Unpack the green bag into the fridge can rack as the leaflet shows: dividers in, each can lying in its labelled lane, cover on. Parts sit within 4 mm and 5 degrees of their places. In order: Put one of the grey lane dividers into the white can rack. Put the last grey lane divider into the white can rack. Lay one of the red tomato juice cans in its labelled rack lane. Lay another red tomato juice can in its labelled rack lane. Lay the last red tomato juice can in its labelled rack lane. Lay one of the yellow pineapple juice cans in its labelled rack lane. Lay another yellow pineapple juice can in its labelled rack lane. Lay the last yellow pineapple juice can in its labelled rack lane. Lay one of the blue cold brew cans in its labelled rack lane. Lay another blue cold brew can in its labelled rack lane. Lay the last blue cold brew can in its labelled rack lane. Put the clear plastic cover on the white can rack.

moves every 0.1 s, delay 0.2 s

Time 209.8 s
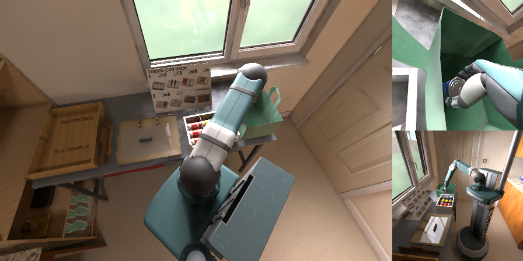C558 R577711422488597479548524584048t515515624i521577625m504578625e545584358 E448558

hold
R501491500
R503480501500501500500
R507466502t503537489i499474493
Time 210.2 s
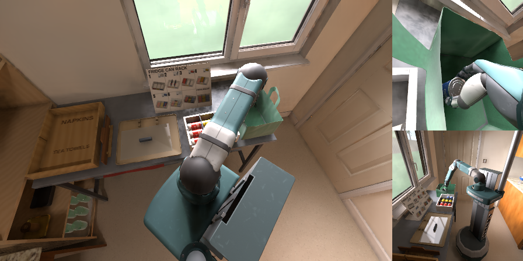C558 R577711421488597479548524584047t515515624i521577625m504578625e545584358 E448558

R509454501500501500500
R506448501t503536490i499475494m500486497
R503447501
R502447500t502535491
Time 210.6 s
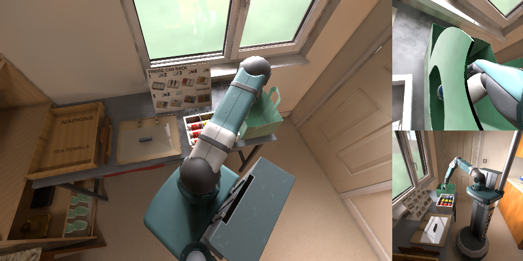C558 R579698422488597479549524584047t515515624i522577625m504578625e544575355 E448558

R502446500t502534491i498476494
R501447500t502533491
R501449500t503533492i498477495m501487497
R501458500t503532492i499478495
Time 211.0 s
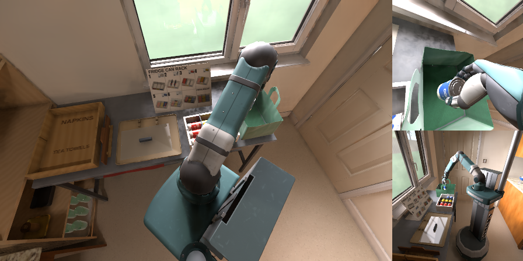C558 R580675422488597479550524584047t515515624i522577625m504578625e540561348 E448558

R501469500
R500484500
Rt503531492
hold
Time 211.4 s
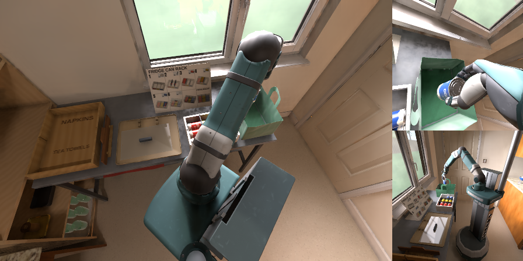C558 R580657422488597479550524584048t515515624i522577626m504578626e537552343 E448558

hold
Rt503532492
R500497500
R497488500500498499500
R493476500500495498500
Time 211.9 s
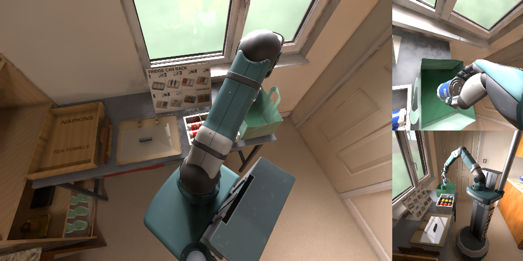C558 R580656422488597479549524583048t515515624i522577626m504578626e537552342 E448558

R485463499501492497500
R476455497501489496500
R462463494501488496500
R452477492501489498500
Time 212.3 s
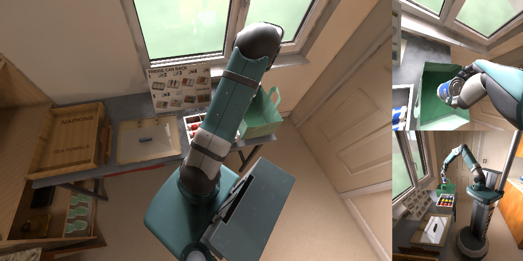C558 R576644422493598479543522588048t515515624i522577626m504578626e533547338 E448558

R446492492500490499500
R443504491500491500500
R443513491500491501500
R444517492500491501500
